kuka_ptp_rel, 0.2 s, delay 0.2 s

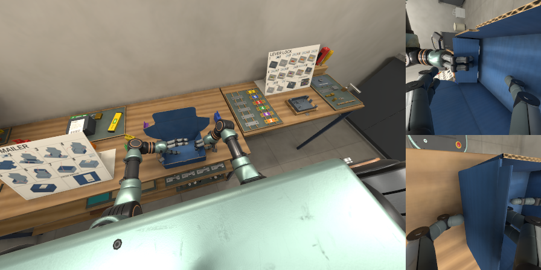R joints 6 -3 83 28 -87 -88, 459 -101 22, 3 50 -86, 3 86 50, 36, tips 0 -24 130, 12 29 133, -12 29 133. L joints 13 -2 66 63 -86 -102, 469 13 77, -3 -90 -43, 4 43 -90, 121, tips 0 68 147, 12 -71 147, -12 -71 147. Torso joints 825. Base. Camera 117 -17 771, 50 -13 -86, -26 -97 0

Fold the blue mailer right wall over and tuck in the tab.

R: PTP_REL {A1 -0.18, A2 0.14, A3 0.37, A4 0.58, A5 0.02, A6 -0.05}
R: GRIP(11.6)
R: SET_thumb({thumb_x 0.0, thumb_y 2.3, thumb_z -0.7})
R: SET_index({index_x 0.0, index_y -3.3, index_z -0.8})
R: SET_middle({middle_x 0.0, middle_y -3.3, middle_z -0.8})
L: GRIP(126.1)
L: SET_thumb({thumb_x 0.0, thumb_y 1.0, thumb_z -0.1})
